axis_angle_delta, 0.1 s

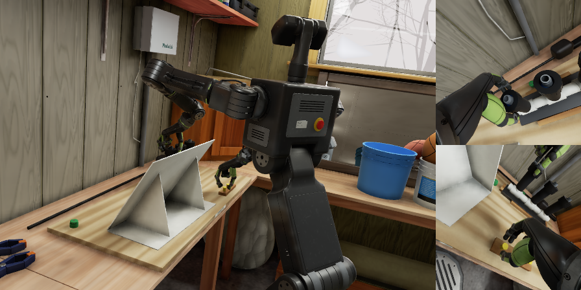R 308 28 57, 0 0 -100, 83 56 0, 25, tips 15 27 125, 24 67 125, 6 67 125, -10 40 66, -21 39 60. L 500 209 172, -1 -1 -100, -76 -65 1, 57, tips 15 -11 125, 24 -83 125, 6 -83 126, -10 -41 66, -21 -39 59. Base. Camera -830 901 584, 79 -56 -24, -55 -83 12

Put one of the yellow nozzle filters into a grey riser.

right position: 0.0 0.0 -1.0; gripper: 2.5; thumb: 0.0 0.0 0.0; index: -0.1 0.0 0.0; middle: 0.0 0.0 0.0; ring: 0.0 0.0 0.0; little: 0.0 0.0 0.0
left position: 0.0 0.0 0.0; gripper: 5.6; thumb: 0.0 0.0 0.0; index: -0.1 -0.1 0.0; middle: 0.0 0.0 0.0; ring: 0.0 0.0 0.0; little: 0.0 0.0 0.0
base: 0.0 0.0 0.0
